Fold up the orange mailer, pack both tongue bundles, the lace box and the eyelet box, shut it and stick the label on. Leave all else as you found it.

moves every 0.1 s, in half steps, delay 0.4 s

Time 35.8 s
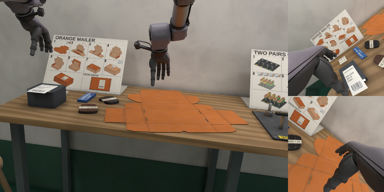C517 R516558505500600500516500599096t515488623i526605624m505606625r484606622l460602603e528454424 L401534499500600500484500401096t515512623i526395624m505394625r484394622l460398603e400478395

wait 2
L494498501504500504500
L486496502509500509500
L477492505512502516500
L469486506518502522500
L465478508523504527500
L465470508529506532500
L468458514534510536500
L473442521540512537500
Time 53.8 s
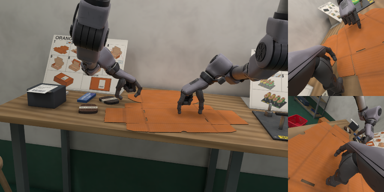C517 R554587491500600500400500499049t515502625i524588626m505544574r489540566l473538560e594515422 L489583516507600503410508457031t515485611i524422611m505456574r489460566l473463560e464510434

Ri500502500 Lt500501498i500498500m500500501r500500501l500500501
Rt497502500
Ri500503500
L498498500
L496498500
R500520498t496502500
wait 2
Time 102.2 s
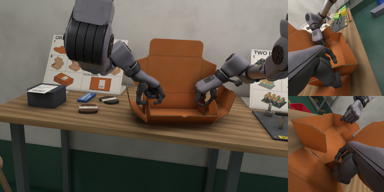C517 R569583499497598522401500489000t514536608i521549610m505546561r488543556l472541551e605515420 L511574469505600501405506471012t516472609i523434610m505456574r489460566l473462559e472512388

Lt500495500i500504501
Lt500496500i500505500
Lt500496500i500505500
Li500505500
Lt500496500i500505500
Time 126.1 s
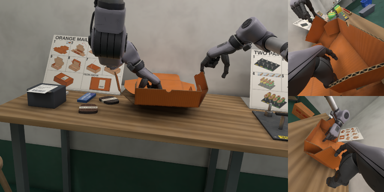C517 R576547503499598521404493527041t515507620i524583619m505544574r489540566l473538560e620512414 L513581500500600499401500489049t515497625i524410626m505456574r489459566l473462559e479514426

R500498500t500501499i499496499 L500514496
Rt501505499i500494499m500500498r500500498l500500498 Lt501498500i500503500r500500499
Rt500501500i500499500m500499500r500500501l500500499 Lt500493500i499508500m500500498r500500497l500500498
Rm500500501r500500501l500500501 Lt500490500i499511500m500500497
R495504505500494498500m500500501r500500501l500500501 L501512494500498500500t500491500i499509500m500500497r500500497l500500497
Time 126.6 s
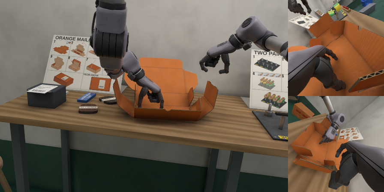C517 R576547504499598522404493527026t515518609i523574610m505544574r489540566l473538560e620512414 L514588499500600500401500489050t515498625i524411626m505456574r489459566l473462559e479514427

R488512515500486496500i500501500 L507512489t501492500i500507500m500500497r500500497
R481520526500476496500 L518512480500494502500t501494500i500503500m500500497l500500498
R476524531498470496500 L530512467500492502500t501497501i500500501m500500497r500500497l500499498
R474526533499468494500 L539512458500492500500i501496501r500499499
R474526533501468494500 L541512458500492500500t501501500m500500501l500499500
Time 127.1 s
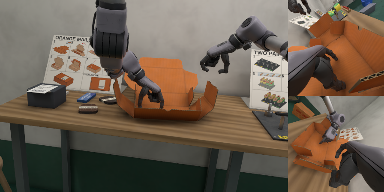C517 R576547505499598522403494524024t515519609i523573609m505543574r489540566l473537560e618512417 L514588499501600500401500488047t514497624i524414625m505456571r489459563l473462557e480514426

R478524530501470494500 L536514464498492502500i501492500r500500502l500500502
R483520524498476496500 L530514469498494502500i501493500m500500502
R488512515498484498500 L519512476498496502500m500500502r500501502
R496506504500494498500 Lt501500500i501492500l500501501
Lm500500502r500500502
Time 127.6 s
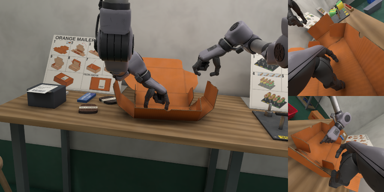C517 R569554514497598521400498497024t515519609i523573609m505544574r489540566l473538559e608513432 L522588493501600501402501481043t514496625i524420626m505456569r488459560l473461555e485515417

Ll500500501
L501512492l500500501
Lt501500500m500500501
Lr500500501l500500501
R502502496 Li501495500
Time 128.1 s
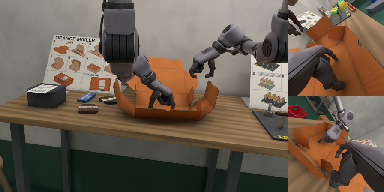C517 R567556517498598521401500488024t515519609i523573609m505544574r489540566l473538559e605512436 L525588491501600500402501478045t514496624i524416625m505456571r489459563l473462557e487515415

hold
R502500496 Lm500500501
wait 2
R481522510500508500500 L500514496500500500500
R461544520500514500500 L500516498
R455560521500516500500 L498518500
R470564515500512500500t500503500i500499500 L498520498
